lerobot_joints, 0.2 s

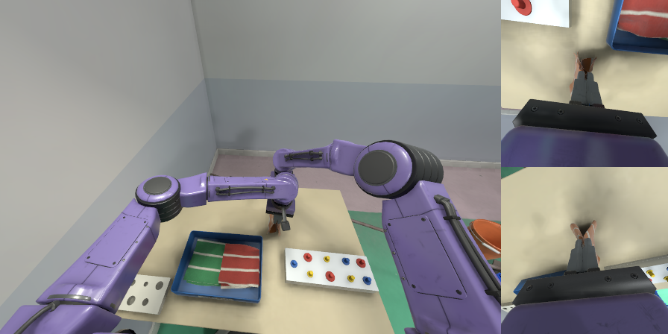R joints 117 -2 23 72 -11 -58 -127, 583 -98 933, 0 0 -100, -14 -99 0, 4. L joints 85 3 81 80 -67 -96 99, 466 -83 933, 4 0 -100, 13 99 0, 4. Torso joints 815. Base. Head 3 44. Camera 132 4 1535, 72 4 -70, 5 -100 0
{"right_j1.pos": 116.8, "right_j2.pos": -2.1, "right_j3.pos": 23.1, "right_j4.pos": 71.8, "right_j5.pos": -10.6, "right_j6.pos": -57.8, "right_j7.pos": -126.5, "right_grip.pos": 4, "left_j1.pos": 84.6, "left_j2.pos": 3.3, "left_j3.pos": 81.5, "left_j4.pos": 80.2, "left_j5.pos": -67.1, "left_j6.pos": -95.6, "left_j7.pos": 99.5, "left_grip.pos": 4, "t1.pos": 815.3, "forward.pos": 0.0, "left.pos": 0.0, "turn_left.pos": 0.0, "pan.pos": 3.1, "tilt.pos": 44.0}

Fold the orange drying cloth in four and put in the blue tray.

{"right_j1.pos": 121.0, "right_j2.pos": -3.1, "right_j3.pos": 22.6, "right_j4.pos": 74.0, "right_j5.pos": -7.2, "right_j6.pos": -60.1, "right_j7.pos": -119.7, "right_grip.pos": 4, "left_j1.pos": 86.1, "left_j2.pos": 7.5, "left_j3.pos": 83.9, "left_j4.pos": 85.4, "left_j5.pos": -64.7, "left_j6.pos": -98.3, "left_j7.pos": 94.6, "left_grip.pos": 0, "t1.pos": 816.6, "forward.pos": 0.0, "left.pos": 0.0, "turn_left.pos": 0.0, "pan.pos": 3.1, "tilt.pos": 44.0}
